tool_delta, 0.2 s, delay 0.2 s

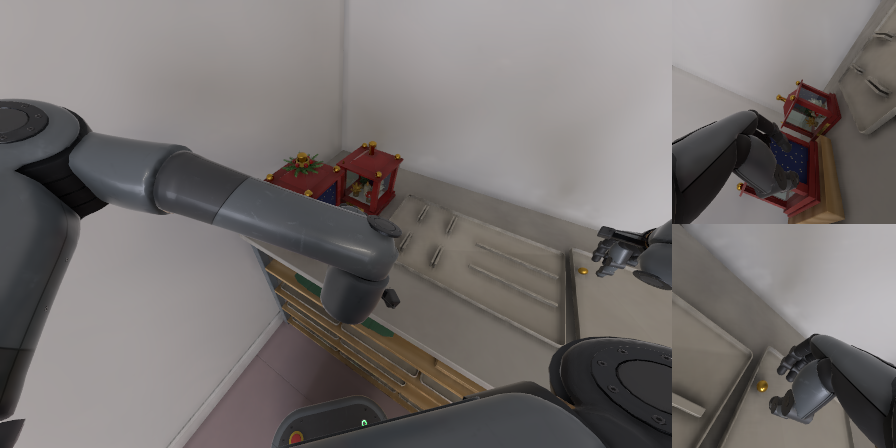R 657 470 308, 9 99 -9, 64 1 77, 32, tips 16 22 123, 26 71 125, 6 71 124, -13 40 67. L 10 376 335, -32 76 56, -34 46 -82, 17, tips 17 -23 124, 25 -69 125, 6 -44 75, -13 -40 67. Base. Camera 521, 0 72 69, 100 0 0

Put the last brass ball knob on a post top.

R517499518499499500499t500501500i500499500m500499500r500500500 L500500500500500500499t500500499i500500500m500500500r500501500 B500500500
